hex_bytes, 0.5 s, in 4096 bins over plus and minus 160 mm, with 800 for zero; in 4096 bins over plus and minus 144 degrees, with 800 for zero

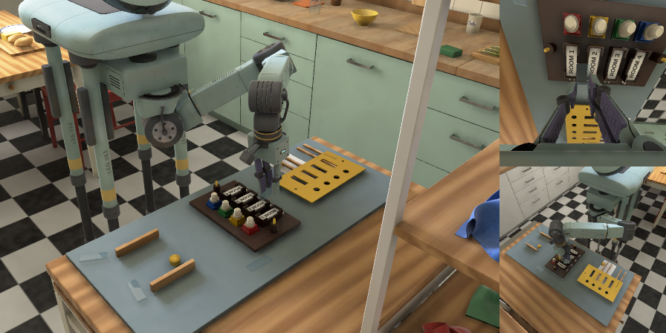R 60 668 994, 8 99 10, -73 -1 68, 19. Base. Camera 770, 1 53 85, 100 -1 0

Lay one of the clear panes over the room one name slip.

9077058D18047F2832EBE800800800
